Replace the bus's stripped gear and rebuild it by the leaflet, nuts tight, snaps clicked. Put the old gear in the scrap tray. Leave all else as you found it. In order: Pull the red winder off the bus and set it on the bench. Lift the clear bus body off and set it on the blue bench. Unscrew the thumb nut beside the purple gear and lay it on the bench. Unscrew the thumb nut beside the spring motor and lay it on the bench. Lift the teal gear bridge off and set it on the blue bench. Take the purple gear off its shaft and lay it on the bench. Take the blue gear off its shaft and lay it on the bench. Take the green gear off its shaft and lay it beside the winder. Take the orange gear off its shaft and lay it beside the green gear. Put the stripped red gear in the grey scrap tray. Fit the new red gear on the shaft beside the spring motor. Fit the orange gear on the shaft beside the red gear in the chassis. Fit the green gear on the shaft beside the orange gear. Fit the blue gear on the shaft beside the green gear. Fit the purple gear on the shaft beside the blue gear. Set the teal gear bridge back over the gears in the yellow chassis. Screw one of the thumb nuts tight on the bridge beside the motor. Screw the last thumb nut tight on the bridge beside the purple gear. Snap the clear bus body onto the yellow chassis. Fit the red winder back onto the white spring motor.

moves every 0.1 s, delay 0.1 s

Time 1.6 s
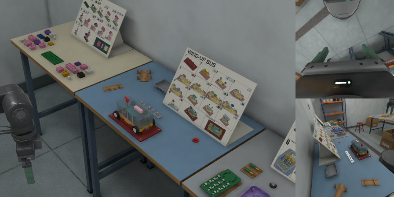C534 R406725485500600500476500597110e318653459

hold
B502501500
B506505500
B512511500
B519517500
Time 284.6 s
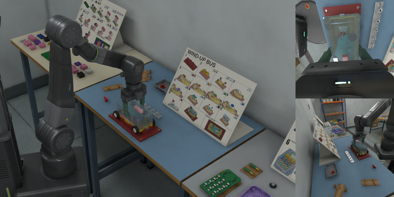C534 R480773628500600500577500564080e420656590

hold
hold
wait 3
R500490499
R500479500
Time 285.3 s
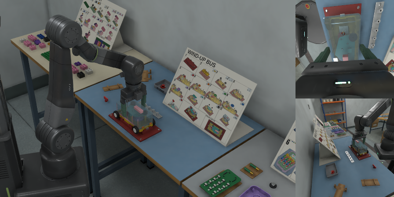C534 R480773628500600500577500564099e420656590

R499468501
R496464503500500500460
R489470511500500500460
R482482522500500500460
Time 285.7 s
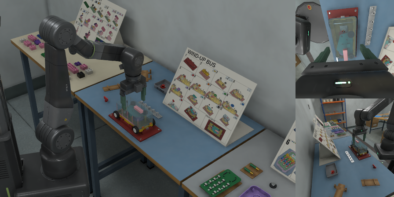C534 R479761629500600500577500564099e414654584

R473493533
R466498542
R462500546
R461500547501500501460
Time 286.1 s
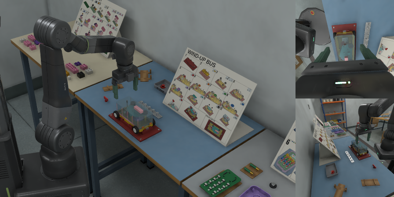C534 R469757642501600499577500564095e411654585

R461501547501500501460
R462503546501500500464
R465512542
R471523535
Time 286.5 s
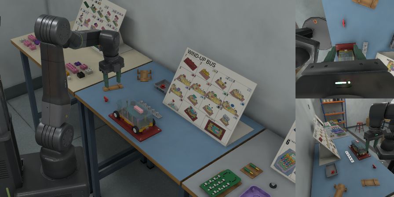C534 R452757662501600499577500564046e409655592

R481538523
R491546511
R497540503
R500527499
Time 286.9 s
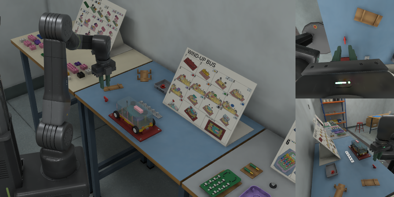C534 R443771673501600499577500564023e410659605

R500514498
hold
hold
hold
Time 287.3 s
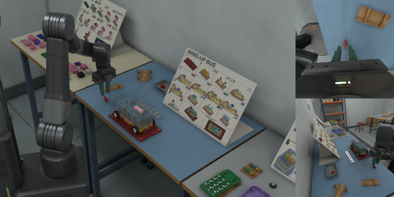C534 R443779673500600500577500564023e411660610

hold
R500506500
R500511500
R500514499
R501514499
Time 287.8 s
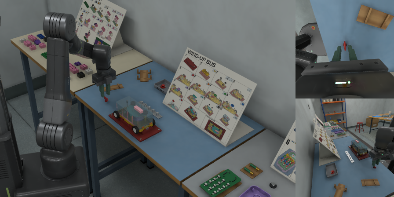C534 R443782673500600500577500564023e411661611

R501512499
R500509499
R500505499
hold
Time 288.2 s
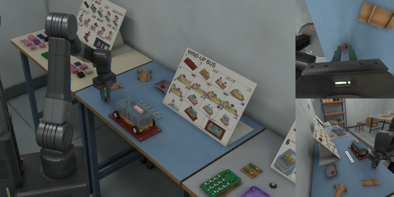C534 R443787673500600500577500564023e412662615

R500501499
R500500499500500501478
hold
hold
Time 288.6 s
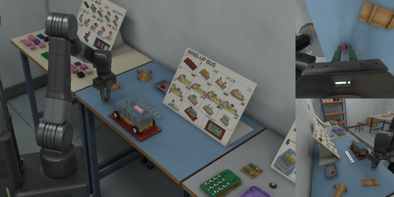C534 R443788673500600500577500564022e413663615

hold
hold
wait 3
R500490499
R500478499
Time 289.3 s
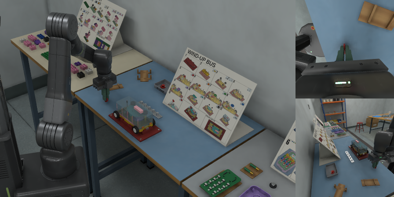C534 R443787673500600500577501564005e413663615

R500460499
R500447499
R503443495
R508448489
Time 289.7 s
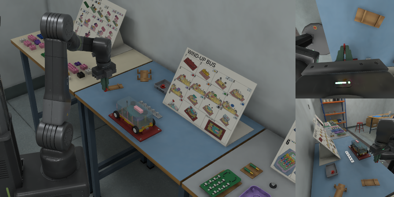C534 R443769673500600500577500564005e410659605

R519461477
R528475466
R535489457
R537497454
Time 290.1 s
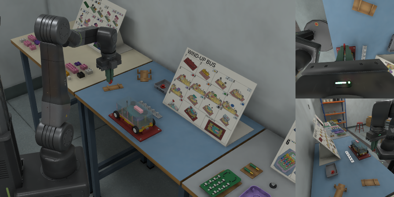C534 R452754662499600500577500564005e409655592

R537500455
R534500458
R526501467
R518502477
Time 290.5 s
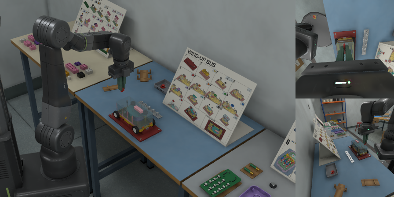C534 R467754644499600500577501564005e410654585

R511507486
R508512491
R504515495
R501513498
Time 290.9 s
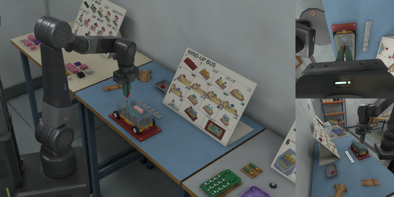C534 R472758638499600500577500564005e411654584

R499507499
hold
R500500499
hold
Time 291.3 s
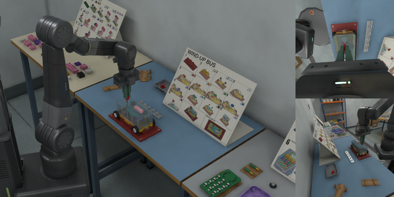C534 R472761638500600500577500564005e413654585

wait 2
R500501500
R499503500500501499500
R499504500
R500504500
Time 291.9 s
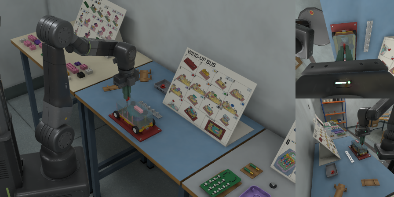C534 R472762638500600500577500564005e413654586

R500504500
R500504499
R500503499
R500502499
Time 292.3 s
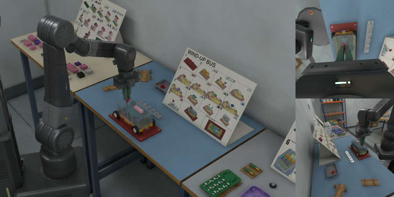C534 R472763638500600500577500564005e413655587

R500501499500500500517
hold
hold
hold
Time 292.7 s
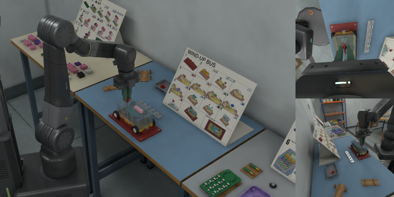C534 R472764638500600500577500564022e414655587

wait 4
R499490500
R499478499500500501538
R497464496
R493456492
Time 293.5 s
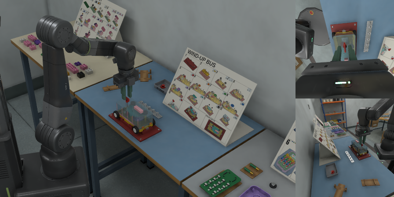C534 R472760638500600500577500564022e412654585

R482459483
R473469475
R474480475
R481489481500500500500
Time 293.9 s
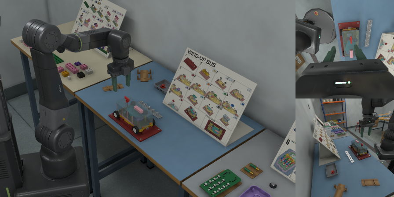C534 R465743632500600500577500564060e402653572

R490496490
hold
hold
hold
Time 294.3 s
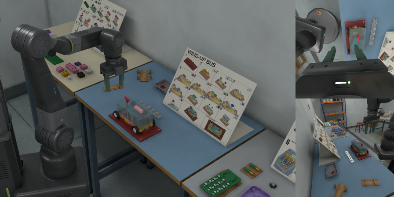C534 R460741627500600500577500564060e397653564

hold
hold
hold
hold
